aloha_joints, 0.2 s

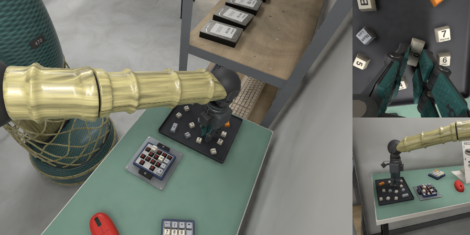R joints 107 17 58 77 113 69 -9, 873 -14 29, 0 0 -100, 86 -51 0, 17. Torso joints 542. Camera 905 -425 658, -21 55 -81, 92 39 3
[1.863, 0.296, 1.020, 1.336, 1.974, 1.213, -0.151, 0.15, 0.542]

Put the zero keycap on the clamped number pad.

[1.862, 0.296, 1.020, 1.337, 1.974, 1.213, -0.151, 0.00, 0.542]
